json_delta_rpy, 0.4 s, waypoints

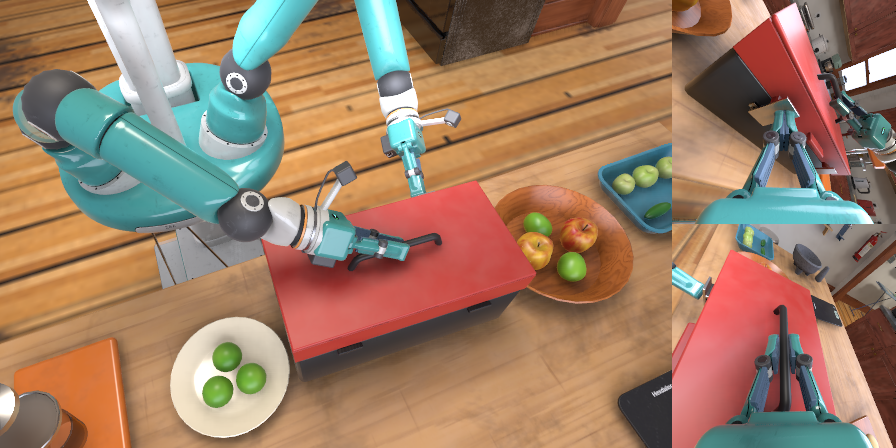R 586 291 1083, 31 86 -42, 85 -6 52, 12. L 463 407 1019, 94 -22 -27, 11 -54 84, 0. Camera 877 75 1669, -52 21 -83, 37 93 0

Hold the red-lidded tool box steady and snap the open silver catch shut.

{"right": {"position": {"x": -0.6, "y": 5.8, "z": -4.4}, "rotation": {"roll": -1.0, "pitch": 1.2, "yaw": 3.5}, "grip": 0.31}, "left": {"position": {"x": -31.7, "y": 4.9, "z": 6.0}, "rotation": {"roll": 0.0, "pitch": -0.2, "yaw": -1.5}, "grip": 0.42}}
